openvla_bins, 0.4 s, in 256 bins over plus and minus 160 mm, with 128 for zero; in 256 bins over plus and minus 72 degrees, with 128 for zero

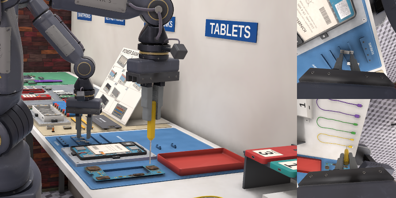R 7 33 1071, -4 98 18, -77 9 -63, 15. L -214 117 1639, -4 98 18, -99 -6 9, 21. Base. Camera 1301, 4 -98 -18

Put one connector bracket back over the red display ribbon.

128 128 128 128 128 128 0 128 134 129 128 129 128 50 128 128 128
